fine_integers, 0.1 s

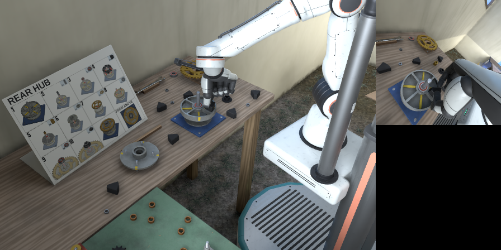R 389 262 91, 1 9 -100, 48 -87 -7, 4, tips 25 46 154, 26 81 156, 9 62 105, -14 57 93, -31 55 84. Base. Camera -482 1052 957, 61 -47 -64, -62 -78 -1
38948,26241,9052,-29660,-7593,-539,441,2474,4564,15442,2605,8101,15617,908,6168,10507,-1377,5687,9325,-3052,5543,8422,0,0,0

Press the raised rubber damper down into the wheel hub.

38946,26228,8587,-29677,-7607,-464,0,2481,5111,15469,2608,7928,15664,909,6167,10577,-1377,5684,9430,-3003,5546,8411,-3,-4,0
